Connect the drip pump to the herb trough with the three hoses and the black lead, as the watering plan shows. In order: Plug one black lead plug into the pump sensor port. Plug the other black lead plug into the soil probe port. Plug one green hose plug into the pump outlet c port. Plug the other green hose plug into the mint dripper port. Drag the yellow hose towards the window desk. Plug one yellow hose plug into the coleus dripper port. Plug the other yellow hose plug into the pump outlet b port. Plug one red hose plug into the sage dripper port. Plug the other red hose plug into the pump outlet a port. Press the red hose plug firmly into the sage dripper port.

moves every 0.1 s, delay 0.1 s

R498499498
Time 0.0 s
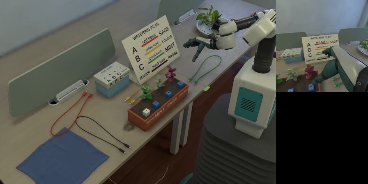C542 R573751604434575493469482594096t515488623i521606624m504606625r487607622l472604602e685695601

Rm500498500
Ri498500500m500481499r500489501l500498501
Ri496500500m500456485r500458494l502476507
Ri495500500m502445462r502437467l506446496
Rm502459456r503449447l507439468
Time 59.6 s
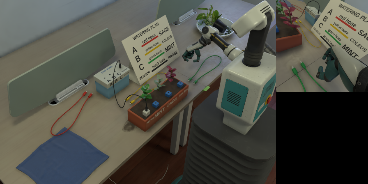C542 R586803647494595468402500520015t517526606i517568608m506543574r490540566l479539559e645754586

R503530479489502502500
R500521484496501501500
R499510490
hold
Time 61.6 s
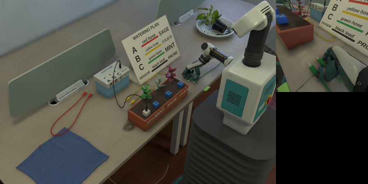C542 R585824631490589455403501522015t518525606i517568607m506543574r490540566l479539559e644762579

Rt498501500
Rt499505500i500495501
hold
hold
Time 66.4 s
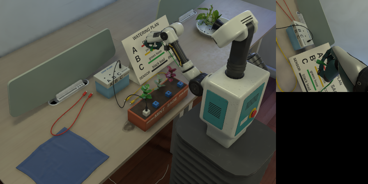C542 R520758624495592539404485523002t518533606i518556609m507545562r490543556l478542551e580760548

B508571471
B508571470
B508569471
B508568472
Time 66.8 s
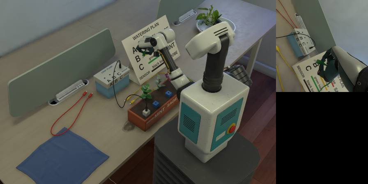C542 R510758612499592539406485531002t518533606i518556609m507545562r490543556l478542551e564760531

B507562474
B506556476
B505548480
B504540484
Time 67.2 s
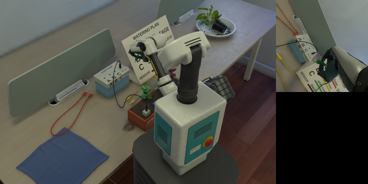C542 R500758603502592540409485538002t518533606i518556609m507545562r490543556l478542551e548760518

B503530488
B502519492
B501509496
hold
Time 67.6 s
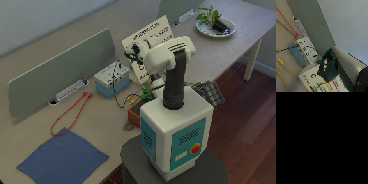C542 R495758598503592539410485541002t518533606i518556609m507545562r490543556l478542551e539760511

hold
hold
hold
hold
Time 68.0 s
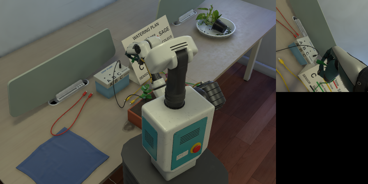C542 R496758599503592539410485541002t518533606i518556609m507545562r490543556l478542551e539760511

hold
hold
hold
hold
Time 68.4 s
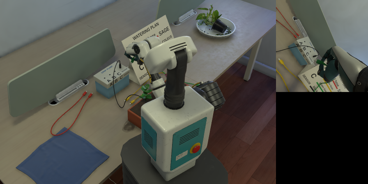C542 R495758599503592539410485541002t518533606i518556609m507545562r490543556l478542551e538760511

hold
R499498498
hold
hold
hold
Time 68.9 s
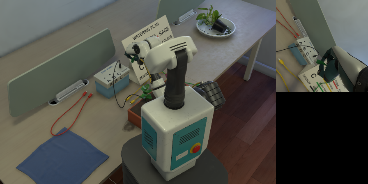C542 R495758599503592539410485541002t518533606i518556609m507545562r490543556l478542551e538760511

hold
hold
R495500505504499498500
R489501513508497496500
R479501519513495494500
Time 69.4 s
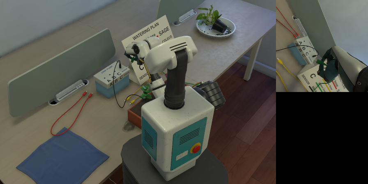C542 R494758600504591542409485540002t518533606i518556609m507545562r490543556l478542551e538760511

R471500521517493492500
R460501518520490489500
R453501515521488486500
R453502512522488485500
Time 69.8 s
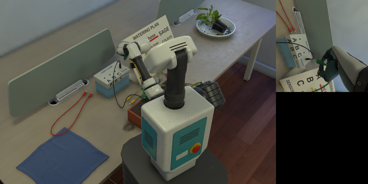C542 R482759609509578561404490527002t518533606i518556609m507545562r490543556l478542551e530756510

R459504511523488484500
R472512512523490484500
R483521513522492484500
R493534509515495489500
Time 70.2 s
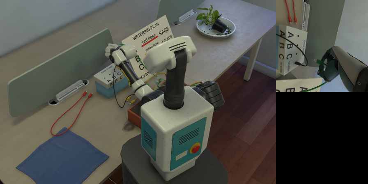C542 R468762616513555583401505512002t518533606i518556609m507545562r490543556l478542551e520752507

R497542503508497494500
R500541499t500512493
R500531498502500500500
R500520498t502513493i504482489
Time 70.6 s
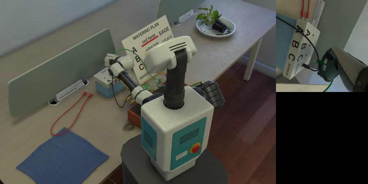C542 R467776618514545588401512509002t517533606i518556609m507545562r490543556l478542551e521754505

R500513498
R500505499
hold
hold
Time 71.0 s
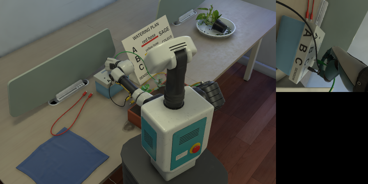C542 R467782618514544588401512510002t518533606i518556610m507545562r490543556l478542551e522755505

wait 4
R500497499
hold
hold
hold
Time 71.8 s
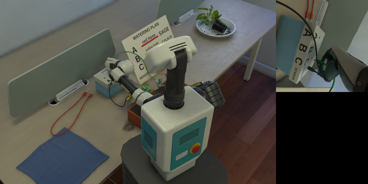C542 R467782618514545588401512510002t518533606i518556610m507545562r490543556l478542551e522755505

R500501499502500505500
R499504500503500510500
R500507500503500508500
R500504500
R500504498
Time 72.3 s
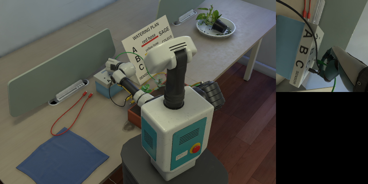C542 R467783618510543590401503510002t518533606i518556610m507545562r490543556l478542551e523757504

R499503498
hold
hold
R500500499
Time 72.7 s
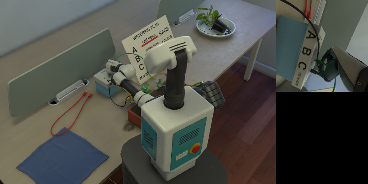C542 R467785618510543590401503510002t518533606i518556610m507545562r490543556l478542551e523757504

hold
hold
hold
R501503499t502519488i505477483m500500501
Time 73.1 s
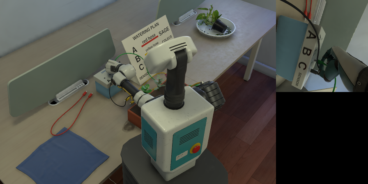C542 R467785618510543590401503510002t518533606i518556610m507545562r490543556l478542551e523757504

R503507499t503521487i506475481
R504510499
R504512498t503521487
R503513498499500500500m500500499
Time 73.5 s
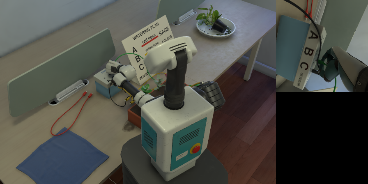C542 R467786618510542590400502510002t517534606i518557610m507545563r490543556l478542551e524757505

R503514498
R504513498
R505512498
hold
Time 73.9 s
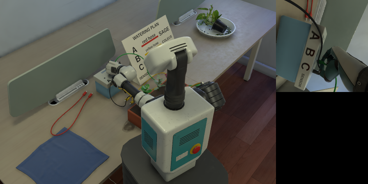C542 R467787618509542590400501510002t517534606i518557610m507545562r490543556l478542551e524757505

hold
R502502499t504519488i506475482
R500496499t503517490i505477484
R500495499t503516491i505478485
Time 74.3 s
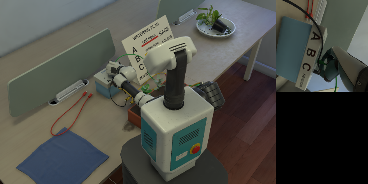C542 R467788618509543590400501510002t517534606i518557610m507545562r490543556l478542551e524757505

Rt502516491i505479486
Rt501515492i504480487
Rt501514492
hold
R501496499t501512493i503483489m500500501r500500501
Rt500505498i501494494m500499505r500499502l500500502
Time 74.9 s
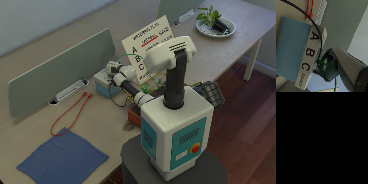C542 R467787618510543590400502510002t518534606i519557610m507545562r490543556l478542551e524757504

Rt499496501i499506497m500497508r500498505l501498504
Rt499492501i499511498m500499507r500498508l501497507
Rt499491501i499511499m500500506r500498507
Rt499492500i499507500m500501505l500499504
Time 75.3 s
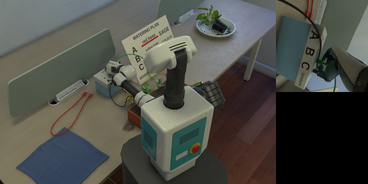C542 R468787618510543590401502510010t517529607i518565608m507543570r490541562l479539557e524757504

Ri500502500r500500502
Ri500499500l500500501
R500498493r500500501
R503497484t501500500
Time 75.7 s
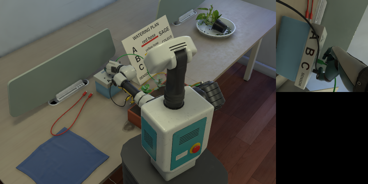C542 R468787618510543590400502510018t516523607i517569608m507544574r490540566l479539559e524757504

R505495473t501501500
R508490465t501502500
R510476467498501500500
R514459479495502500500t500502500
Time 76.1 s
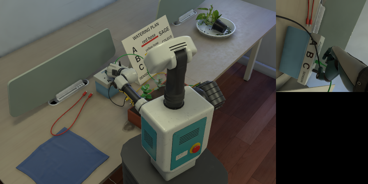C542 R470784608509543590400502509017t517524607i517568608m507544574r490540566l479539559e525763496

R522453495489503500500
R533464507481505500500
R542476512476506501500
R545481510473506503500
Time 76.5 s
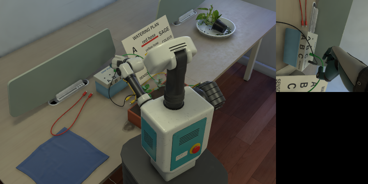C542 R480771606513558580401504514015t517526607i517568608m507544574r490540566l479539559e526764495

R544483504473506504500
R541482498473506504500
R540481495473505503500
R542480496473505501500
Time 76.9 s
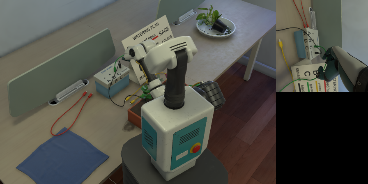C542 R497766607515583553402505520015t517526607i517568608m507544574r490540566l479539559e536759511

R542479496475504499500
R538479494479503498500
R527482494486502498500
R513489495
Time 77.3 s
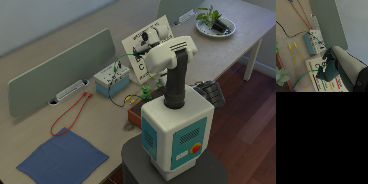C542 R513759604517595525403512522015t517526607i517568608m507544574r490540566l479539559e547751524

hold
hold
hold
hold
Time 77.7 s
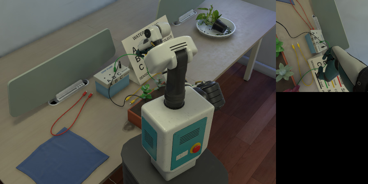C542 R514758603518596522403513522015t517526607i517568608m507544574r490540566l479539559e548749526

hold
B500499501
B499496504
B498491508
B496485512
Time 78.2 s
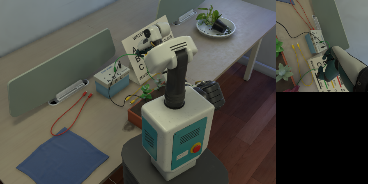C542 R514758603518596522403513521015t517526607i517568608m507544574r490540566l479539559e549749527

B495480517
B494475521
B493471525
B492467528
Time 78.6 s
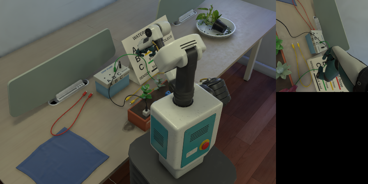C542 R514758605517596523402513516015t517526607i517568608m507544574r490540566l479539559e552749530

B492463532
B491459535
B490455538
B490453540
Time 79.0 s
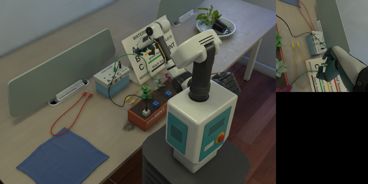C542 R513758608515596524401513507015t517526607i517568608m507544574r490540566l479539559e558749537

B490451542
B489450543
B488447545
B488446546
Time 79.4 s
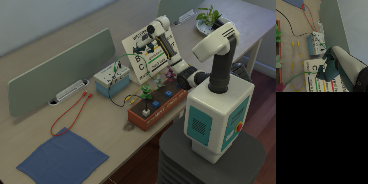C542 R511758612512596526401513495015t517526607i517568608m507544574r490540566l479539559e564749546

B489446546
B489446546
B489447545
B489448544
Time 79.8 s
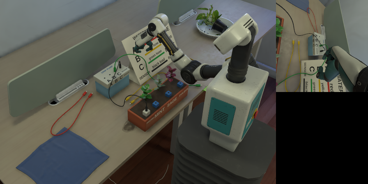C542 R509758617508596527403513482015t517526607i517568608m507544574r490540566l479539559e570749558

B489451542
B490453540
B490455538
B491459535
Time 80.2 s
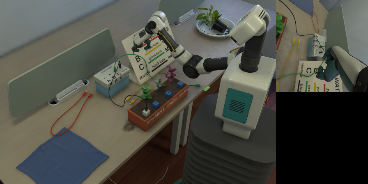C542 R507757620505596528405513471015t517526607i517568608m507544574r490540566l479539559e574749569

B491463532
B492466530
B493470526
R500498498 B494474522
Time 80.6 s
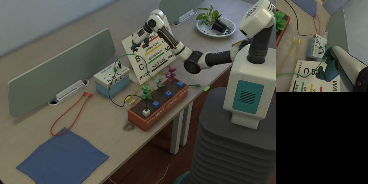C542 R505758622502596528408513462015t517526607i517568608m507544574r490540566l479539559e577749578

B495480517
B497485513
B498490509
B499495504
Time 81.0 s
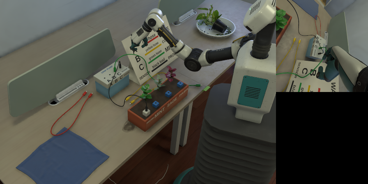C542 R504758624501596528410513458015t517526607i517568608m507544574r490540566l479539559e577749583

B498497502
B495497504
B491494508
B487490512
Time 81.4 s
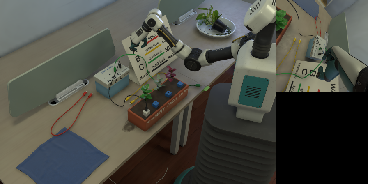C542 R503758623501596528411514457015t517526607i517568608m507544574r490540566l479539559e578749584

B483487516
B479484520
B475481524
B471478527
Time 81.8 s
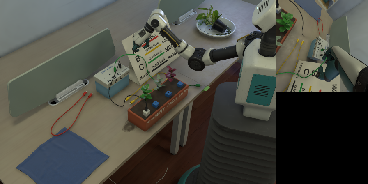C542 R507758620499596528413513452015t517526607i517568608m507544574r490540566l479539559e583749585

B468476530
B465473533
B463471535
B461469537
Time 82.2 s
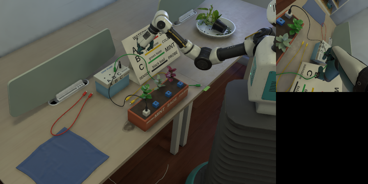C542 R513758615497596528418513445015t517526607i517568608m507544574r490540566l479539559e591749587

B459467540
B458466541
B456466542
B455465543
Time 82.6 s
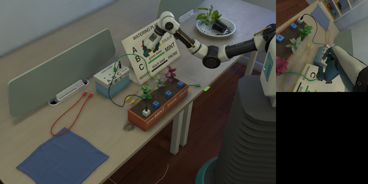C542 R521758609494596528424513436015t517526607i517568608m507544574r490540566l479539559e601749590

B455464543
B455464542
B456466541
B457466541
